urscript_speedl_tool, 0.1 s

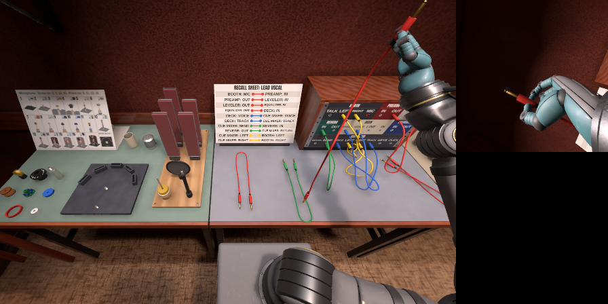R 305 101 382, -72 -60 35, 44 0 90, 2, tips 17 28 90, 17 47 91, 6 38 53. Base. Head 0 49. Camera 709, 0 75 66, 100 0 0

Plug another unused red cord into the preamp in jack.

speedl(in_tool([0.017, -0.001, 0.011, 0.00, 0.00, 0.00]), a=5)
rq_move(255)
set_thumb([0.000, 0.000, 0.000])
set_index([0.000, 0.000, 0.000])
set_middle([0.000, 0.000, 0.000])
set_base([0.000, 0.000, 0.00])
set_head([0.00, 0.00])
